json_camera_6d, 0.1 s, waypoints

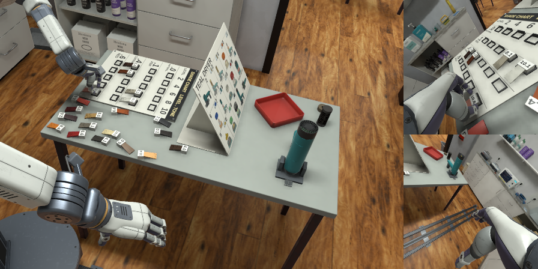R -149 213 803, -9 68 72, 96 -13 25, 96, tips 15 -12 123, 21 106 124, 4 106 125, -13 107 122, -28 104 102. L -416 -181 1487, -9 69 72, -28 68 -68, 15, tips 14 -27 124, 15 -70 125, 6 -45 63, -10 -43 55, -22 -42 51. Base. Camera 1827, 9 -69 -72
{"right": {"position": [-0.149, 0.213, 0.803], "rotation": [-0.269, -0.716, 0.644, 0.959, -0.135, 0.250], "gripper": 0.096, "thumb": [0.015, -0.012, 0.123], "index": [0.021, 0.106, 0.124], "middle": [0.004, 0.106, 0.125], "ring": [-0.013, 0.107, 0.122], "little": [-0.028, 0.104, 0.102]}, "left": {"position": [-0.416, -0.181, 1.487], "rotation": [0.955, 0.263, -0.134, -0.282, 0.677, -0.679], "gripper": 0.015, "thumb": [0.014, -0.027, 0.124], "index": [0.015, -0.070, 0.125], "middle": [0.006, -0.045, 0.063], "ring": [-0.010, -0.043, 0.055], "little": [-0.022, -0.042, 0.051]}, "base": [0.000, 0.000, 0.000]}

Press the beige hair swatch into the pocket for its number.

{"right": {"position": [-0.149, 0.213, 0.804], "rotation": [-0.269, -0.716, 0.644, 0.959, -0.135, 0.250], "gripper": 0.096, "thumb": [0.015, -0.012, 0.123], "index": [0.021, 0.106, 0.124], "middle": [0.004, 0.106, 0.125], "ring": [-0.013, 0.107, 0.122], "little": [-0.028, 0.104, 0.102]}, "left": {"position": [-0.408, -0.183, 1.460], "rotation": [0.956, 0.263, -0.134, -0.281, 0.677, -0.680], "gripper": 0.019, "thumb": [0.014, -0.023, 0.124], "index": [0.015, -0.070, 0.125], "middle": [0.006, -0.044, 0.068], "ring": [-0.010, -0.041, 0.059], "little": [-0.022, -0.040, 0.055]}, "base": [0.000, 0.000, 0.000]}
